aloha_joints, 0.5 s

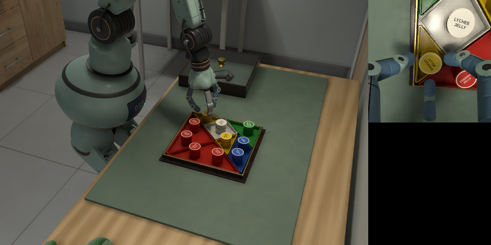R joints 9 12 139 14 10 93, 327 -49 76, 17 -1 -99, -41 -91 -6, 44, tips 0 -30 146, 26 15 146, -26 15 146. Torso joints 239. Base. Camera 675 -1141 857, -29 75 -59, 93 37 0
[0.150, 0.208, 2.434, 0.245, 0.175, 1.615, 0.31, 0.000, -0.030, 0.146, 0.026, 0.015, 0.146, -0.026, 0.015, 0.146, 0.239, 0.000, 0.000, 0.000]

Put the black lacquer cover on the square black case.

[-0.126, 0.078, 2.425, -0.119, 0.356, 2.134, 0.32, 0.000, -0.031, 0.146, 0.026, 0.015, 0.146, -0.027, 0.015, 0.147, 0.239, 0.000, 0.000, 0.000]
